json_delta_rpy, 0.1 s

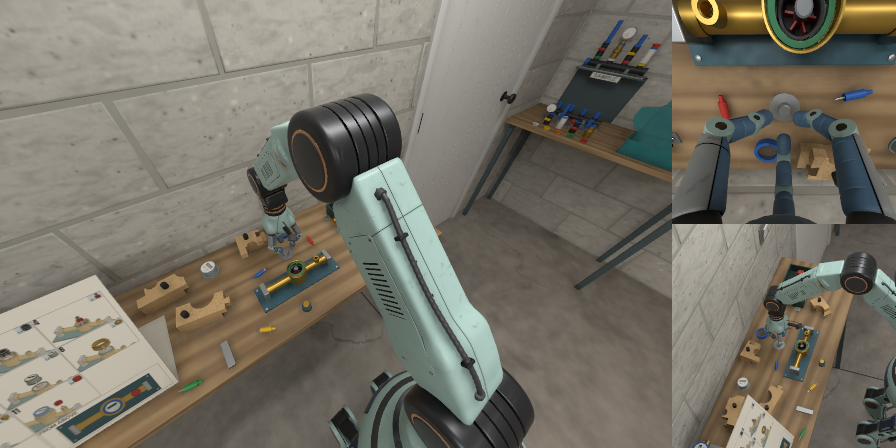R 524 20 59, 0 0 -100, 50 86 0, 27, tips 0 -23 147, 18 10 146, -18 10 146. Base. Camera 38 164 655, 56 -40 -73, -58 -81 0

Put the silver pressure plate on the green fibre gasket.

{"arm": {"position": {"x": 0.0, "y": 0.0, "z": -1.0}, "grip": 0.09, "thumb": {"thumb_x": 0.0, "thumb_y": 5.8, "thumb_z": -3.5}, "index": {"index_x": -10.7, "index_y": -6.7, "index_z": -4.1}, "middle": {"middle_x": 10.9, "middle_y": -5.4, "middle_z": -4.3}}}
